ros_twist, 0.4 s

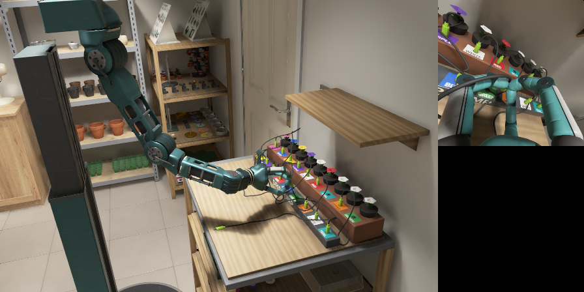R 642 -180 136, 96 -21 -18, -18 -97 14, 1, tips 0 -14 137, 2 1 137, -9 5 136. Base. Camera 115 -1185 808, 23 87 -43, 96 -28 -5

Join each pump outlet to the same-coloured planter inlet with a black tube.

twist: {linear: {x: -0.046, y: 0.033, z: 0.053}, angular: {x: 0.40, y: 0.41, z: 0.28}}
gripper: {position: 0.000}
thumb: {thumb_x: 0.000, thumb_y: 0.000, thumb_z: 0.000}
index: {index_x: 0.000, index_y: 0.000, index_z: 0.000}
middle: {middle_x: 0.000, middle_y: 0.000, middle_z: 0.000}
cmd_vel: {linear: {x: 0.000, y: 0.000}, angular: {z: 0.000}}
